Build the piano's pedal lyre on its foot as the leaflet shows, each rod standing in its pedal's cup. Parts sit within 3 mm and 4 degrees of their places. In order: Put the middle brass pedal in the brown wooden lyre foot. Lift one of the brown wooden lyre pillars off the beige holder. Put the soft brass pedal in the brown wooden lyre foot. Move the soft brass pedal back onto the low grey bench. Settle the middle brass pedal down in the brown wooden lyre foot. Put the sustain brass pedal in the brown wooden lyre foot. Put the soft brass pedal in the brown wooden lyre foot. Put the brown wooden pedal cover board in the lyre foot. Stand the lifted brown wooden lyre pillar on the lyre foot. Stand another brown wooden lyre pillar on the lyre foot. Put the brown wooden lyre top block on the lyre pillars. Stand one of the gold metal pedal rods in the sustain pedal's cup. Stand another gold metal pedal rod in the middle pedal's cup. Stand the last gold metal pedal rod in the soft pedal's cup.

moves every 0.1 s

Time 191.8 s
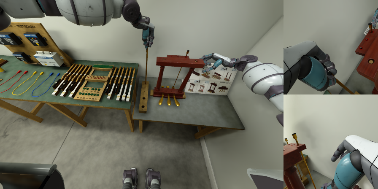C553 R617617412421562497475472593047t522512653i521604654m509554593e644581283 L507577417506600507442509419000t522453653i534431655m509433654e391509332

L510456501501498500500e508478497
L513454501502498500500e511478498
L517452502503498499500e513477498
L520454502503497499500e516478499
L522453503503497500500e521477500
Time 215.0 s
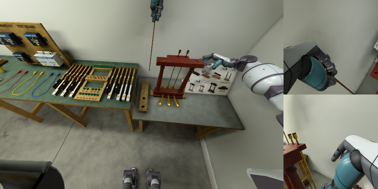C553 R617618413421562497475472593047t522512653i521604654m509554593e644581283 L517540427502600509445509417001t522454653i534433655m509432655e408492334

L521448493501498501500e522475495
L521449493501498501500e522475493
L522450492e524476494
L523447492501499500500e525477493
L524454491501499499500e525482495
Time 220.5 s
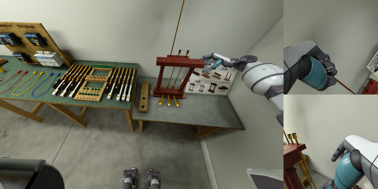C553 R617618412421562497475472593047t522512653i521604654m509554593e644581282 L548516416506599509448511415001t522454653i534433655m509432655e432478331

L501537499e494510505
L501538499e494512505
L501539500500500501500e497512506
L501539500e498512506
L502540500e498513506
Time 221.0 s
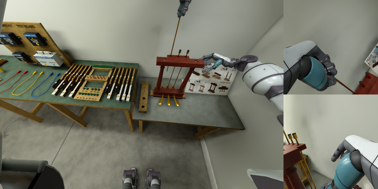C553 R617617412421562497475472593047t522512653i521604654m509554593e645581282 L549534416505599509448510415001t522454653i534433655m509432655e430484334

L502539499e498513506
L501537499e499513506
L500541499e498516507
L501539500e501515507
L502540500e503515507
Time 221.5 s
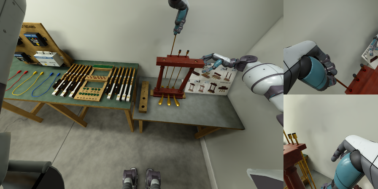C553 R617618412421562497475472593047t522512653i521604654m509554593e644581283 L550558416505600509448510415001t522454653i534433655m509432655e430492338

L502538500e502514506
L501538499e501515506
L500538499e502515506
L501530500
L501527499500500501500
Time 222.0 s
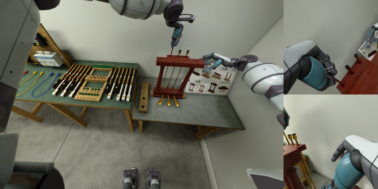C553 R617617413421562497475472593047t522512653i521604654m509554593e644581283 L550575416505599509448510415001t522454653i534433655m509432655e431499341

L501520499
L501512500
L500505500
hold
hold
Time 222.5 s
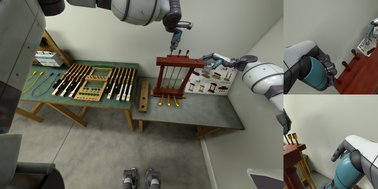C553 R617617413421562497475472593047t522512653i521604654m509554593e644581283 L550581416504600509448510415001t522454653i534433655m509432655e432503342

hold
hold
L500500500499500500500
L500500501
L500500501498500500500
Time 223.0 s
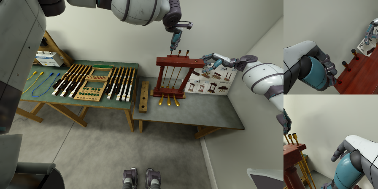C553 R617618413421562497475472593047t522512653i521604654m509554593e644581283 L550581416504600508448509415001t522454653i534433655m509432655e432503342

L500500501
L500500501498500500500
L500500501
L500500501498500500500
L500500501
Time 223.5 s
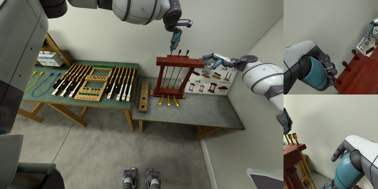C553 R617617413421562497475472593047t522512653i521604654m509554593e644581283 L550581416504600505448506415001t522454653i534433655m509433655e432504343

L500500501
hold
L500500500
hold
hold
L500502500
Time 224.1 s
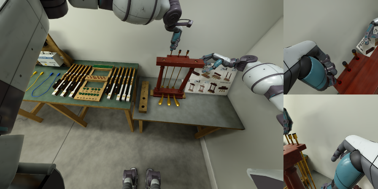C553 R617617413421562497475472593047t522512653i521604654m509554593e644581283 L550581417504600504448506415001t522454653i534433655m509433655e432504343

L500505499
L500507499e501500500
L500507500
L501507500
L500508499
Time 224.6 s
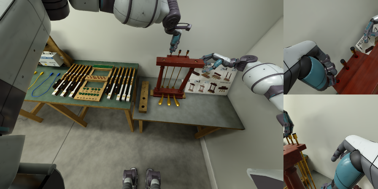C553 R617617413421562497475472593047t522512653i521604654m509554593e644581283 L551585417504600504448506415001t522454653i534433655m509433655e433505343

L500507500
L500506500
hold
hold
hold
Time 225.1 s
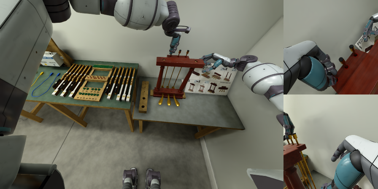C553 R617617413421562497475472593047t522512653i521604654m509554593e644581283 L551587417504600504448506415001t522454653i534433655m509433655e433507343

hold
R507498499 Lt500491497i498504499m499503498
R516496498 L500499500t500501498i500494500m500495499
R526493498 L500498500t499512500i500487501m500491499
R532492497 L500498500t499516500i501485500m500485500
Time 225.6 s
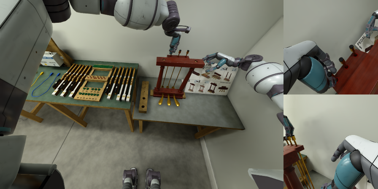C553 R625615412421562498475472593047t522512653i521604654m509554593e644580284 L551587417504600504448506415013t522459653i534425655m509426654e433507344

R534492497 L500498500t499515501i499485500m500484501
R532494497 L500498500t500507500i499492499m500490501
R525494499 L500496500
R517496499 L499494500
R508497499 L499491500
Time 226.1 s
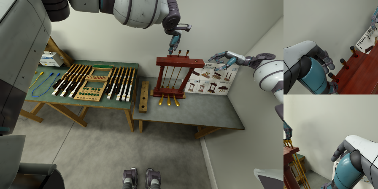C553 R638613411421561498475472593047t522512653i521604654m509554593e642577289 L550585416504600504448506415035t521469653i533414654m509414655e433506343

R503499499 L499487499e500492498
L500479494e498485495
R500500500 L500472488e495480493
L498466477
L496465467
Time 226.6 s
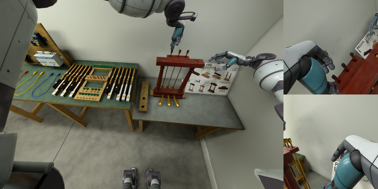C553 R638613410421562497475472593047t522512653i521604654m509554593e642576289 L550572410504600505448506415035t521470653i533414654m509414655e430498340

L496462465
L497465468e489473487
Re502497499 L497474477
L499482485
L501490493
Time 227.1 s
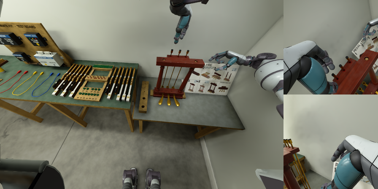C553 R638612410421562497475472593047t522512653i521604654m509554593e643575289 L548558397504600505448507415035t521470653i533414654m509414655e424486335

L500498498
hold
hold
hold
hold
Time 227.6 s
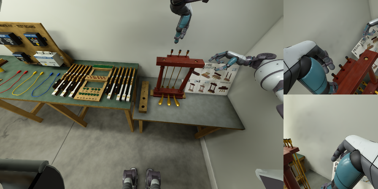C553 R638612410421562497475472593047t522512653i521604654m509554593e643575289 L548557397504600504448506415035t521470653i533414654m509414655e424486334

hold
hold
hold
hold
hold
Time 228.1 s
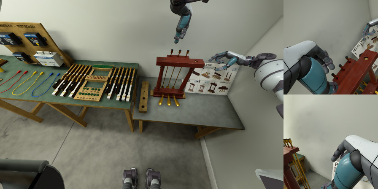C553 R638612410421562497475472593047t522512653i521604654m509554593e643575289 L548557397504600504448506415035t521470653i533414654m509414655e424486334

hold
hold
hold
hold
hold
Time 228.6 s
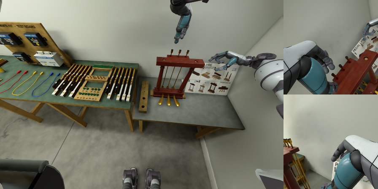C553 R638612410421562497475472593047t522512653i521604654m509554593e643575289 L548557397504600504448506415035t521470653i533414654m509414655e424486335

done
